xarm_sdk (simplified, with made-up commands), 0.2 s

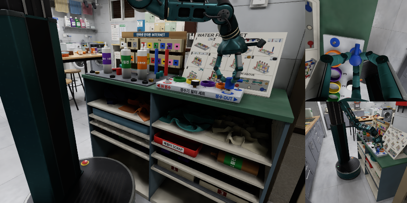R 643 29 848, 12 -6 -99, -77 -64 -5, 25, tips 0 -22 151, 16 10 151, -19 11 151. Base. Camera 384 -621 983, -6 94 -35, 100 7 2
arm.set_servo_cartesian([643.0, 29.1, 847.8, -177.0, -7.2, -50.6])
arm.set_gripper_position(144)
arm.move_thumb(0.0, -21.9, 150.8)
arm.move_index(16.5, 9.5, 151.4)
arm.move_middle(-18.7, 10.8, 150.6)
base.move(0.0, 0.0, 0.0)

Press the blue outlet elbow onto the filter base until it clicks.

arm.set_servo_cartesian([642.7, 29.3, 846.8, -177.0, -7.2, -50.6])
arm.set_gripper_position(135)
arm.move_thumb(0.0, 9.7, 131.6)
arm.move_index(-23.2, -13.3, 116.6)
arm.move_middle(20.5, -11.3, 118.5)
